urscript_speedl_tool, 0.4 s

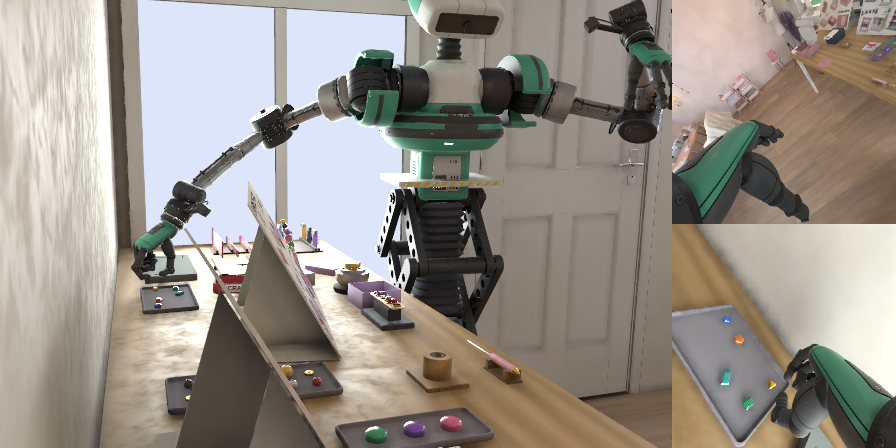R -422 363 1454, 0 100 0, -75 0 -66, 10, tips 17 29 106, 18 64 108, 6 43 74, -10 40 66, -21 39 59. L 649 -48 1352, 0 100 0, -21 0 98, 96, tips 15 12 123, 21 -106 124, 4 -106 125, -13 -107 122, -28 -104 102. Base. Camera 391, 0 15 99, 100 -1 0

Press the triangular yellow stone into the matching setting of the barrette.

speedl(in_tool([-0.003, 0.001, 0.017, 0.00, 0.00, 0.00]), a=5) # right
rq_move(230) # right
set_thumb([0.000, 0.000, 0.000]) # right
set_index([0.000, 0.000, 0.000]) # right
set_middle([0.000, 0.000, 0.000]) # right
set_ring([0.000, 0.000, 0.000]) # right
set_little([0.000, 0.000, 0.000]) # right
speedl(in_tool([0.000, 0.000, 0.000, 0.00, 0.00, 0.00]), a=5) # left
rq_move(0) # left
set_thumb([0.000, 0.000, 0.000]) # left
set_index([0.000, 0.000, 0.000]) # left
set_middle([0.000, 0.000, 0.000]) # left
set_ring([0.000, 0.000, 0.000]) # left
set_little([0.000, 0.000, 0.000]) # left
set_base([0.000, 0.000, 0.000])
